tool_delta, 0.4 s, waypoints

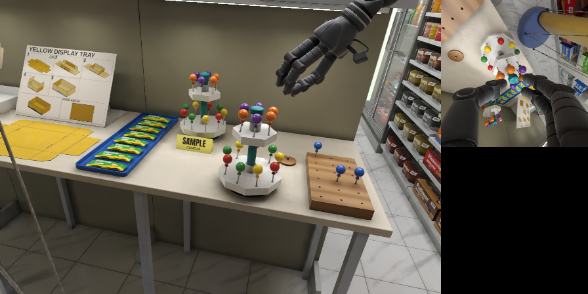R 183 185 692, -56 82 9, -68 -40 -62, 28, tips 0 -26 177, 15 25 178, -15 25 178. Base. Camera 464, 2 46 89, 100 -5 0

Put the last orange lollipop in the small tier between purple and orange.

done
